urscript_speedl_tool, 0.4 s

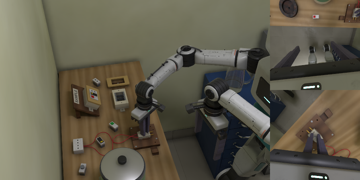R 19 1215 1079, 0 100 0, -65 0 -76, 15. L 243 989 821, 0 100 0, -35 0 94, 128. Camera 1259, -1 66 75, 100 2 0

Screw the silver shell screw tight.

speedl(in_tool([0.000, 0.000, 0.000, 0.00, 0.00, -2.09]), a=5) # right
rq_move(226) # right
speedl(in_tool([0.000, 0.000, 0.000, 0.00, 0.00, 0.00]), a=5) # left
rq_move(0) # left
